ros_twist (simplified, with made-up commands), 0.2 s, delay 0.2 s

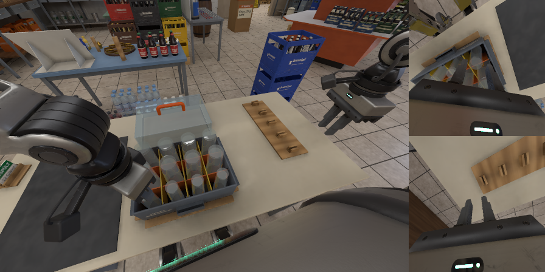R 256 -453 172, 1 0 -100, 96 -29 0, 22. L 258 83 139, 1 0 -100, 70 72 0, 42. Base. Head -19 50. Camera 113 -25 461, 60 -20 -77, -32 -95 0

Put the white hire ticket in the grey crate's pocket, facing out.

right_twist: {linear: {x: 0.000, y: 0.000, z: 0.000}, angular: {x: 0.00, y: 0.00, z: 0.00}}
right_gripper: {position: 0.022}
left_twist: {linear: {x: 0.139, y: 0.181, z: 0.023}, angular: {x: 0.00, y: 0.03, z: -0.37}}
left_gripper: {position: 0.082}
cmd_vel: {linear: {x: 0.000, y: 0.000}, angular: {z: 0.00}}
head: {pan: 0.00, tilt: 0.00}
